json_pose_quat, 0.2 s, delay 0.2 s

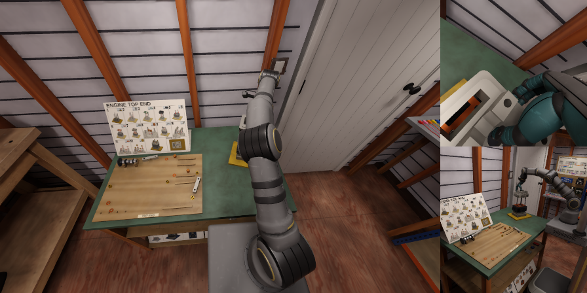R 598 -51 255, -32 11 -94, 91 -26 -34, 39, tips 13 14 104, 18 66 105, 4 66 105. Base. Camera 20 154 744, 65 -4 -76, -6 -100 0
{"arm": {"position": [0.598, -0.051, 0.255], "rotation": [0.142, -0.786, -0.593, 0.098], "gripper": 0.039, "thumb": [0.013, 0.014, 0.104], "index": [0.018, 0.066, 0.105], "middle": [0.004, 0.066, 0.105]}, "base": [0.000, 0.000, 0.000]}

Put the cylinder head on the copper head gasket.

{"arm": {"position": [0.596, -0.050, 0.225], "rotation": [0.146, -0.786, -0.593, 0.101], "gripper": 0.025, "thumb": [0.015, 0.044, 0.095], "index": [0.017, 0.043, 0.099], "middle": [0.004, 0.053, 0.102]}}
